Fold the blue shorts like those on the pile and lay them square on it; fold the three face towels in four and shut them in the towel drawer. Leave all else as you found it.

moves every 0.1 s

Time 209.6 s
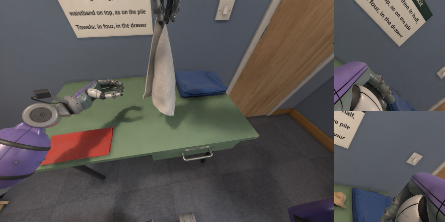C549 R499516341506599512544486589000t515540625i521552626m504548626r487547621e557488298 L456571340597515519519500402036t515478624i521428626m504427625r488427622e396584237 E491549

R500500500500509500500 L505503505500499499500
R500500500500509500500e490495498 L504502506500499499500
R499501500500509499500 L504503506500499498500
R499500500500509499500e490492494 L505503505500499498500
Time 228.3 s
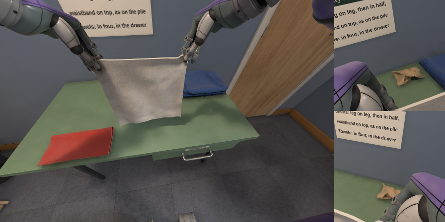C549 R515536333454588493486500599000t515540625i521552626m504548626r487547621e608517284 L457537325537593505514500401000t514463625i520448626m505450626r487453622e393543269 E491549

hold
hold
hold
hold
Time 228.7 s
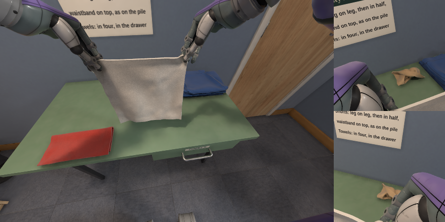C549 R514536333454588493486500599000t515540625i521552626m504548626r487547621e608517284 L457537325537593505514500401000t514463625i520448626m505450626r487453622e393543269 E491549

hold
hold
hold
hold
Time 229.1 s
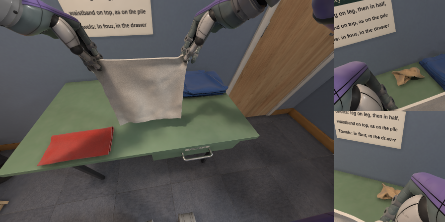C549 R514536333454588493486500599000t515540625i521552626m504548626r487547621e608517284 L457537325537593505514500401000t514463625i520448626m505450626r487453622e393543269 E491549

hold
hold
hold
hold
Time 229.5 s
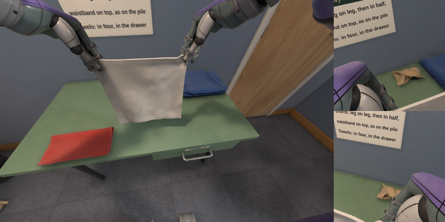C549 R514536333454588493486500599000t515540625i521552626m504548626r487547621e608517284 L457537325537593505514500401000t514463625i520448626m505450626r487453622e393543269 E491549

hold
hold
hold
hold
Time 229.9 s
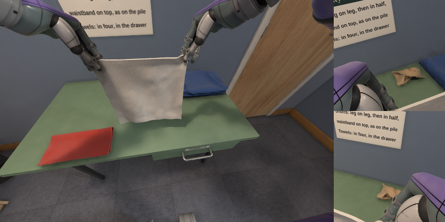C549 R514536333454588493486500599000t515540625i521552626m504548626r487547621e608517284 L457537325537593505514500401000t514463625i520448626m505450626r487453622e393543269 E491549

hold
hold
hold
hold
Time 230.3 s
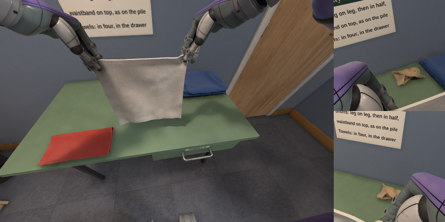C549 R514536333454588493486500599000t515540625i521552626m504548626r487547621e608517284 L457537325537593505514500401000t514463625i520448626m505450626r487453622e393543269 E491549

B498500500
B489501500
B478501499
B473501499
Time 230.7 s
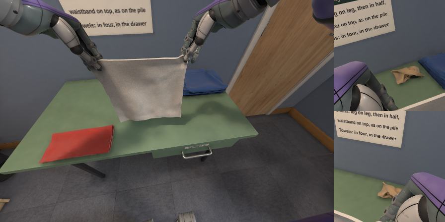C549 R515537333454588493486501599000t515540625i521552626m504548626r487547621e608517283 L457538324537593505514499401000t514463625i520448626m505450626r487453622e393543268 E491549

B480500500
hold
hold
hold
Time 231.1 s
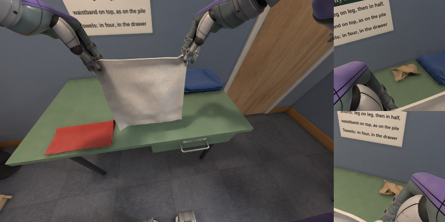C549 R514536333454588493486500599000t515540625i521552626m504548626r487547621e608517284 L457537324537593505514500401000t514463625i520448626m505450626r487453622e393543269 E491549

hold
hold
hold
hold
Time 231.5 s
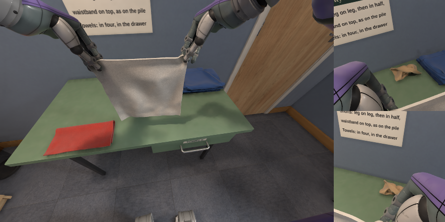C549 R514536333454588493486500599000t515540625i521552626m504548626r487547621e608517285 L457537325537593505514500401000t514463625i520448626m505450626r487453622e393543269 E491549

hold
hold
hold
R501502496499500500500 L501502496499500500500
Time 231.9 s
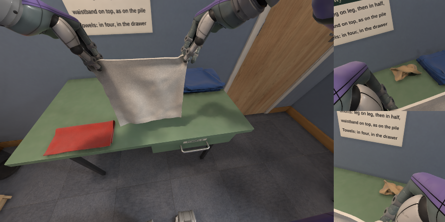C549 R514536333454588493486500599000t515540625i521552626m504548626r487547621e608517284 L457537325537593505514500401000t514463625i520448626m505450626r487453622e393543269 E491549

R501505491 L501504491
R502507486498500500500 L502507486498500500500
R503509483497500499500 L503509483497500500500
R504512482497500499500 L503511482497500499500
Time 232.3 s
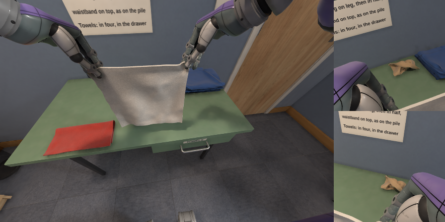C549 R515539327454588491486503599000t515540625i521552626m504548626r487547621e609518282 L458540319537593503514497401000t514463625i520448626m505450626r487453622e392544267 E491549

R503514483497499500500 L503513483497500499500
R503515484497499500500 L503514484497500500500
R503516485497500500500 L502515485497500500500
R502517487 L502517487497500500500
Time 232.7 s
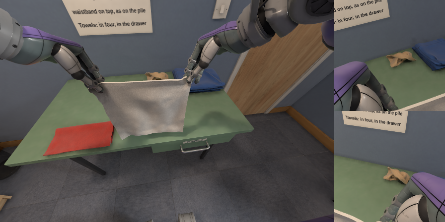C549 R517546320454588487486507599000t515540625i521552626m504548626r487547621e612521279 L459546312538592499514493401000t514463625i520448626m505450626r487453622e389546263 E491549

R501518489499500499500 L502519489
R501521492 L501520491
R501522494499500500500 L501521494
R501522496 L501522496
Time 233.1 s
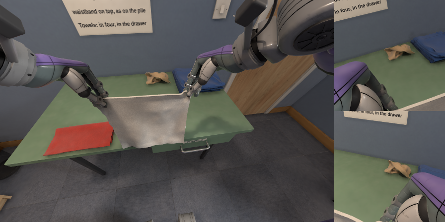C549 R517554316455588486486509599000t515540625i521552626m504548626r487547621e614524277 L460555308538592498514492401000t514463625i520448626m505450626r487453622e387551258 E491549

R501522497 L500522497
R500521498e503505497 L500521497
R500522499e502503498 L500522499
R500517506e500504502 L499518507
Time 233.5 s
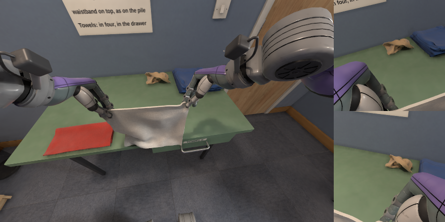C549 R517564315455588486486509599000t515540625i521552626m504548626r487547621e615527276 L460565306538592497514491401000t514463625i520448626m505450626r487453622e386555253 E491549

R499514514 L498513515
R497511520 L497510519
R496508521 L497508521
R497506521 L496507521
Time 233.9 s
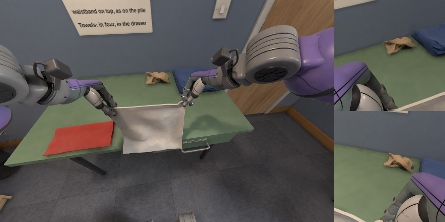C549 R516569322455588485486509599000t515540625i521552626m504548626r487547621e613529280 L459569314538592497514491401000t514463625i520448626m505450626r487453622e387558254 E491549

R497507520 L496508520
R497508520501500500500 L497508520
R497510520 L497510520
R498511519 L497511519
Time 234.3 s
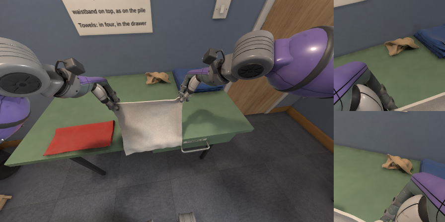C549 R515573331455588486486509599000t515540625i521552626m504548626r487547621e610530284 L458573323538592497514491401000t514463625i520448626m505450626r487453622e390560257 E491549

R497511519501500500500 L497511518501500500500
R497511519502500500500 L497511518502500500500
R497511518 L497511519
R498512518e494502507 L497511519502500500500
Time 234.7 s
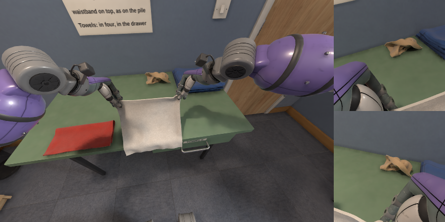C549 R514578339455588487486507599000t515540625i521552626m504548626r487547621e607533287 L457578331538592498514493401000t514463625i520448626m505450626r487453622e392563259 E491549

R498511519502500501500e493501507 L497511519
R497510519 L497511519502499500500
R497511519502501500500 L497510519
R497510519502501500500 L497510519502500501500
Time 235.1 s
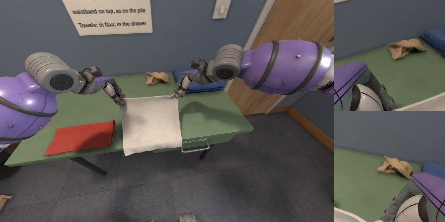C549 R513582348454588489486505599000t515540625i521552626m504548626r487547621e604534291 L455583340538592500514495401000t514463625i520448626m505450626r487453622e395565261 E491549

R497510520502500501500 L497510519503500501500
R498509520503500501500 L497510519e505501506
R498509518503500500500 L497509519502500500500
R498507516 L497507516503500500500
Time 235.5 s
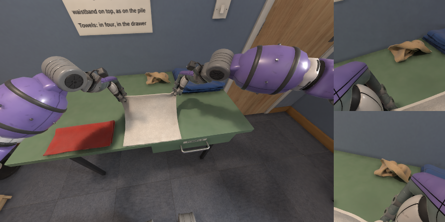C549 R511587356454588492486502599000t515540625i521552626m504548626r487547621e600536294 L454588348537593503514498401000t514463625i520448626m505450626r487453622e397566264 E491549

R498505511502500500500 L498505511
R499503505 L499503505
hold
hold
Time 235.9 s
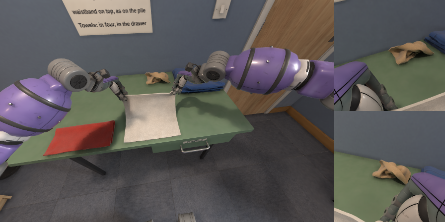C549 R511588359454588493486500599000t515540625i521552626m504548626r487547621e598537295 L454589351537593505514499401000t514463625i520448626m505450626r487453622e398567265 E491549

hold
hold
R501501497502500500500 L500501496502500501500
R501503492504500500500 L501502492505500501500
R502505486507500500500 L502504487507500502500
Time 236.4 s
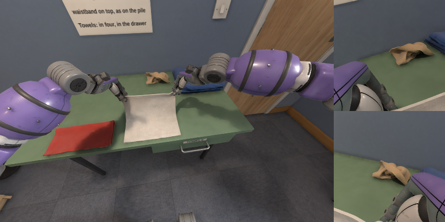C549 R511589358454589496486497599000t515540625i521552626m504548626r487547621e600538294 L454590350536593508514503401000t514463625i520448626m505450626r487453622e397568262 E491549

R502506483509500500500 L502506483508500502500
R502507482509500500500 L502507481508500502500
R502508481509500499500e510509489 L503508481508500502500
R502509482509501500500e508509490 L503508482508500502500
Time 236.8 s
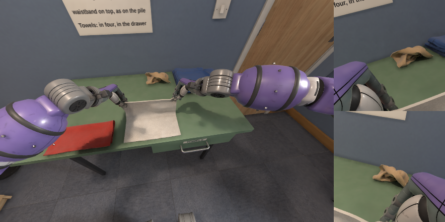C549 R512592351455589508486484598000t515540625i521552626m504548626r487547621e604542289 L455592343533592520514516402000t514463625i520448626m505450626r487453622e394571253 E491549

R502509482508501500500 L503509482508500502500
R502509483508500500500 L502509483508500501500
R502510483508500500500 L502510483508500501500
R503510483508500499500 L502510484508500502500
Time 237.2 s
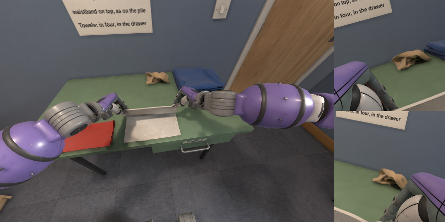C549 R513596344455587520487472595000t515540625i521552626m504548626r487547621e608548285 L455596335531590531514528405000t514463625i520448626m505450626r487453622e391574244 E491549

R502511483508500499500 L503511483507500502500
R502511483507501500500 L503511483507500501500e498505480
R502511484507501500500 L502511484507499501500
R502511484507500500500 L502511484507499502500
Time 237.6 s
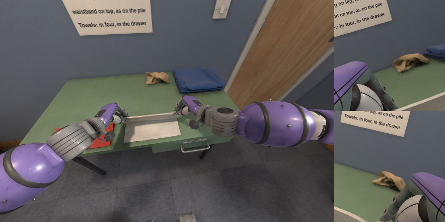C549 R514600337456585530487461591000t515540625i521552626m504548626r487547621e610553280 L456600328529586541513539409000t514463625i520448626m505450626r487453622e391577235 E491549

R502512484507500500500 L503511485507500502500
R502513484507501499500 L502512485506500502500
R502513485506501499500 L502512485506500501500
R501512485506501500500 L502512485506499501500
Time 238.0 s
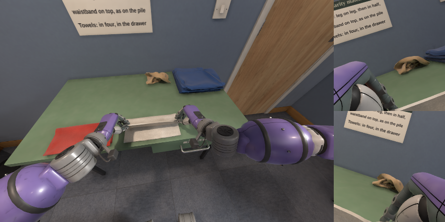C549 R515605330457582539487452587000t515540625i521552626m504548626r487547621e610559276 L457605322527583549512548413000t514463625i520448626m505450626r487453622e392580225 E491549

R501513485506501500500e499510495 L503513486505499502500
R502513485506501499500 L503513486505499502500
R502513487505501499500 L502513487505499502500
R501511489504500500500 L501511489504500502500
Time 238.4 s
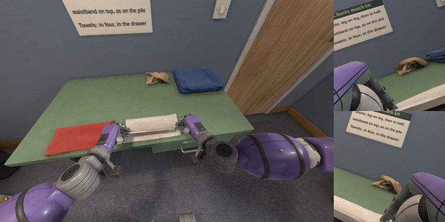C549 R515611324458578546488445583000t515540625i521552626m504548626r487547621e610564273 L458611316524579556512555417000t514463625i520447626m505450626r487453622e395584216 E491549

R501508492503500500500 L501508492503500501500e503502491
R501504496 L501504496
hold
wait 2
R500500500 L500500500
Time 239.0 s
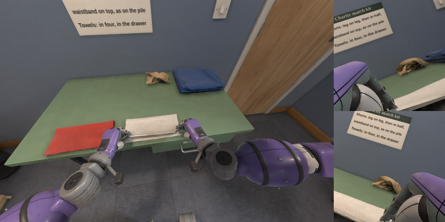C549 R515612322458577548488443581000t515540625i521552626m504548626r487547621e610565272 L459613314523578558512557419000t514463625i520447626m505450626r487453622e396585214 E491549

Rt501517494i499491496m501497497r500503501 Lt502483494i500511496m500503498r500497500
Rt501502498i500504500m500509500r500508500 L500499500t502496497i501499499m499493499r499489501
R500499499t500487499i499509498m500519499r499517501 L500499499t501510500i500486501m499486500r499480500
Rt500482500i499512499m500520500r500518500 L499499499t500514500i499484500m500481501r500480500
R501499499t500480500i499517499m500515499r501513500 L500499499t500517500i499482499m500486500
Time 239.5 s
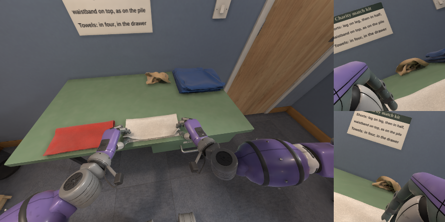C549 R515612322458577548488443581015t515532624i521560625m504564626r487561622e610565272 L458612314523578558512557419016t515469624i521437627m504437626r487436622e395585214 E491549

R501499499t500490500i500511501r501509499 L500499499t500509500i500492499m500492500r501493500
R500498499t500497500 L500499499t500503500
R500499499r500504500 L500499499
R500499499 L500499499i500501500
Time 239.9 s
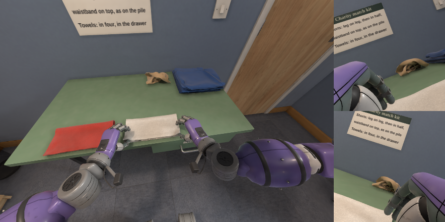C549 R516612321458577548488443581033t515522624i521571626m504571625r488570621e610565272 L459612313523578558512557419033t515477624i521429626m504430625r488429622e395584213 E491549

R501499499 L500499499
R501499499 L500499499
R500499499 L500499499
hold
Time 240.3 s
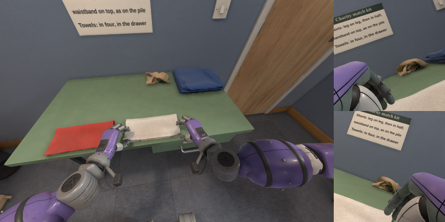C549 R516611321458577548488443581033t515523624i521571626m504571625r488571622e610565272 L458611313523578558512557419033t515477624i521430626m504430625r488429622e395584213 E491549

hold
R504499495498501498500 L498499494497499501500
R509499490495502496500 L495498488494499501500
R513497492492503494500 L490497488491498502500
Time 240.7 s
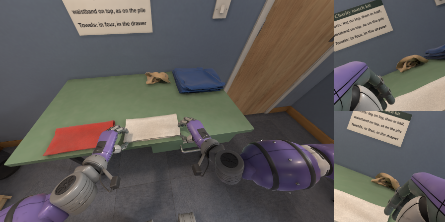C549 R519611318462581545488447584033t515523624i521571626m504571625r488571622e611564271 L457611310522581554512553416033t515477624i521430626m504430626r488429622e393582213 E491549

R514495497489503493500 L487496492488497502500
R513492503488503492500 L486493499486498503500
R512489508487503491500 L486489504485498503500
R511487512487503491500 L486486507485498504500
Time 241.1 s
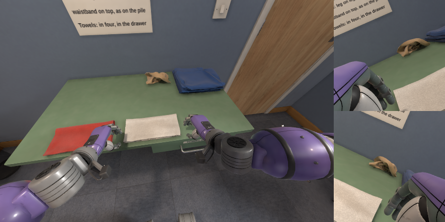C549 R525607319474592531487465593033t515523624i521571626m504571625r488571622e614557272 L450608309516592537514535407032t515477624i521430626m504430626r488429622e387574219 E491549

R512484514488502492500 L485483509486498504500
R514482516488501492500e502476508 L482482510487498504500
R517480518489501492500e501474507 L479480512487499504500
R518479520490501492500e502479504 L478480514488500504500
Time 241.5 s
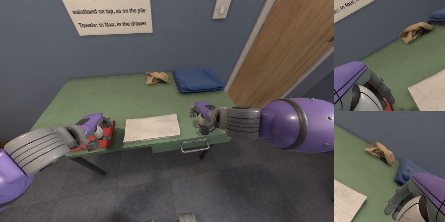C549 R532600326486598515486483598033t515523624i521571626m504571625r488571622e615547275 L442600313509598518514517402032t515477624i521430626m504430626r488429622e384568230 E491549

R517482520492501493500e501485503 L479482514490500504500
R516482521493501494500 L480481515492499503500
R516482522494500495500 L481482516493499502500
R517482523495500496500 L480482518494500503500
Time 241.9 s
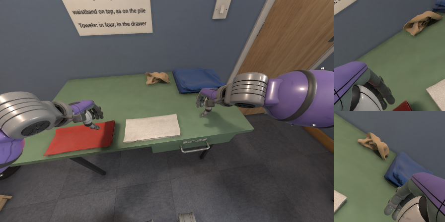C549 R540592335495600505485494599033t515523624i521571626m504571625r488571622e615541277 L433592320504600506514505401032t515477624i521430626m504430626r488429622e384563238 E491549

R517483523496501496500 L480483518495500503500
R516482523497501496500 L480482518496500502500
R515483522498500497500 L481483517497500502500
R513487518 L485486514
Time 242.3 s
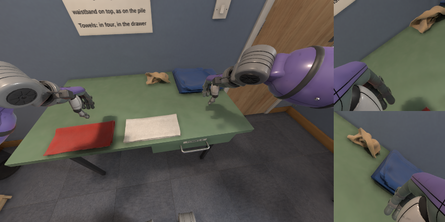C549 R547585345499600500486499599033t515523624i521571626m504571625r488571622e614538278 L424584327501600500514500401032t515477624i521430626m504430626r488429622e385561244 E491549

R509491513499500499500 L490491510499499501500
R505495507 L494495506500499501500
hold
hold
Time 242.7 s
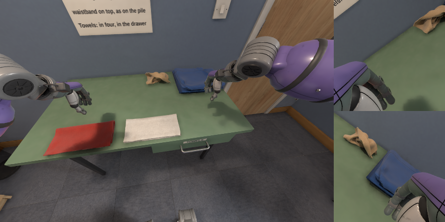C549 R549583347500600500486500599033t515523624i521571626m504571625r488571622e614537279 L422583329500600500515500401032t515477624i521430626m504430626r488429622e385560247 E491549

R500500500
B501500500
B507497500
B519492500
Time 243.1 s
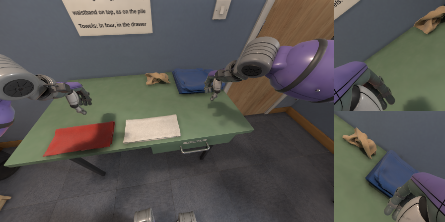C549 R549582348500600500486500599033t515523624i521571626m504571625r488571622e614537279 L422583329500600501515500401032t515477624i521430626m504430626r488429622e385560247 E491549

B533487500
B544483500
B551481501
B555480501
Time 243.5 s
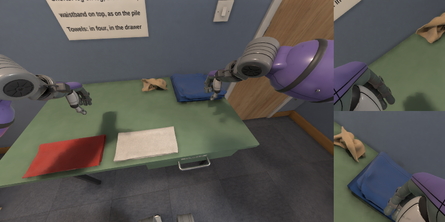C549 R548583347500600500486500599033t515523624i521571626m504571625r488571622e613537276 L422583329500600500515500401032t515477624i521430626m504430626r488429622e384560243 E491549

B555479500
B550480500
B542484500
B532488500
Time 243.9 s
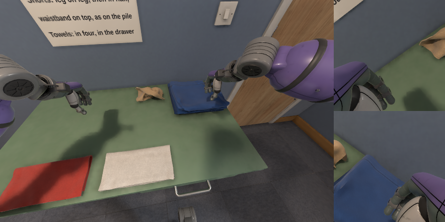C549 R548583347500600499486501599033t515523624i521571626m504571625r488571622e613537276 L422583329500600500515500401032t515477624i521430626m504430626r488429622e384560244 E491549

B519493500
hold
hold
hold
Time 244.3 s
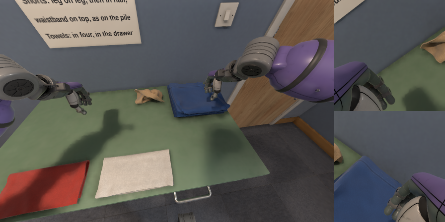C549 R548583347500600500486500599033t515523624i521571626m504571625r488571622e614537279 L422583329500600500515500401032t515477624i521430626m504430626r488429622e385560247 E491549

hold
hold
hold
hold
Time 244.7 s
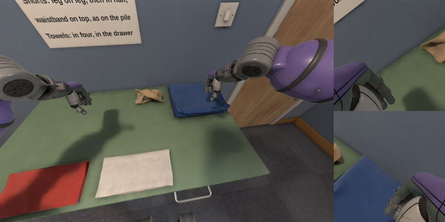C549 R548583347500600500486500599033t515523624i521571626m504571625r488571622e614537279 L422583329500600500515500401032t515477624i521430626m504430626r488429622e385560246 E491549

L505500504500501500500i500499500m500499500r500499500
L512500509500503500500t500506500i500493500m500494500r500493500
L519500514500504500500t500509500i500491500m500491500r500491500
L524501517500505500500t500508500
